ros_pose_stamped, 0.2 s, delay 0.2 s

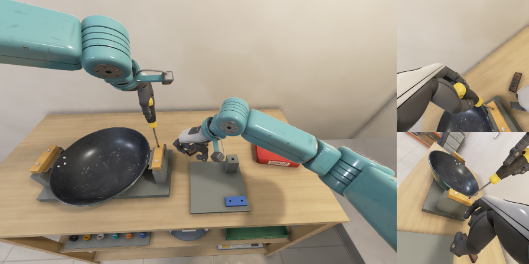R 459 2 142, 0 0 -100, 48 88 0, 23, tips 16 21 106, 17 73 108, 6 44 74. L 517 119 293, 0 0 -100, -99 -12 0, 22, tips 15 -26 124, 24 -64 126, 6 -63 125. Base. Head -3 46. Camera 144 -4 577, 70 -4 -72, -5 -100 0
right_pose: {position: {x: 0.4585, y: 0.0025, z: 0.1422}, orientation: {x: -0.249, y: -0.969, z: 0.001, w: 0.001}}
right_gripper: {position: 0.0229}
right_thumb: {thumb_x: 0.0163, thumb_y: 0.0206, thumb_z: 0.1063}
right_index: {index_x: 0.0168, index_y: 0.0733, index_z: 0.1081}
right_middle: {middle_x: 0.0065, middle_y: 0.0437, middle_z: 0.0741}
left_pose: {position: {x: 0.5172, y: 0.1188, z: 0.2931}, orientation: {x: -0.747, y: 0.665, z: 0.000, w: 0.002}}
left_gripper: {position: 0.0223}
left_thumb: {thumb_x: 0.0153, thumb_y: -0.0262, thumb_z: 0.1243}
left_index: {index_x: 0.0238, index_y: -0.0642, index_z: 0.1259}
left_middle: {middle_x: 0.0058, middle_y: -0.0629, middle_z: 0.1254}
base: {forward: 0.0000, left: 0.0000, turn_left: 0.000}
head: {pan: -0.051, tilt: 0.798}

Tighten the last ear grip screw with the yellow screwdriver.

right_pose: {position: {x: 0.4588, y: 0.0025, z: 0.1423}, orientation: {x: -0.249, y: -0.969, z: 0.001, w: 0.001}}
right_thumb: {thumb_x: 0.0162, thumb_y: 0.0205, thumb_z: 0.1063}
right_index: {index_x: 0.0171, index_y: 0.0737, index_z: 0.1081}
right_middle: {middle_x: 0.0065, middle_y: 0.0437, middle_z: 0.0743}
left_pose: {position: {x: 0.5152, y: 0.1171, z: 0.2901}, orientation: {x: -0.430, y: 0.903, z: 0.001, w: -0.001}}
left_gripper: {position: 0.0076}
left_thumb: {thumb_x: 0.0174, thumb_y: -0.0472, thumb_z: 0.1183}
left_index: {index_x: 0.0220, index_y: -0.0508, index_z: 0.1217}
left_middle: {middle_x: 0.0054, middle_y: -0.0540, middle_z: 0.1222}
base: {forward: 0.0000, left: 0.0001, turn_left: 0.000}
